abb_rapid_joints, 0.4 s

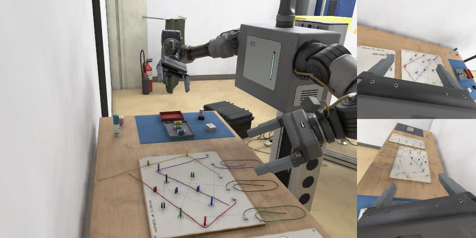R joints 58 51 -40 135 -60 3 -116, 434 -114 236, 19 85 -49, 92 3 40, 110. L joints -26 65 59 130 -66 7 -78, 428 456 242, 76 -44 -48, -37 -90 24, 110. Torso joints 687. Camera 781 937 548, -30 -87 -38, -95 32 2
T_ROB_R: MoveAbsJ [58.4,50.9,-39.8,135.5,-60.4,3.2,-116.0], vmax, fine, tool0;
T_ROB_R: g_MoveTo 110.0;
T_ROB_L: MoveAbsJ [-25.8,64.8,58.6,129.8,-66.3,7.5,-77.8], vmax, fine, tool0;
T_ROB_L: g_MoveTo 110.0;
Set_torso [686.5];

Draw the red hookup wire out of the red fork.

T_ROB_R: MoveAbsJ [58.4,50.9,-39.9,135.3,-60.4,3.2,-116.2], vmax, fine, tool0;
T_ROB_L: MoveAbsJ [-24.9,68.0,53.4,128.3,-63.8,7.5,-80.0], vmax, fine, tool0;
T_ROB_L: g_MoveTo 70.0;
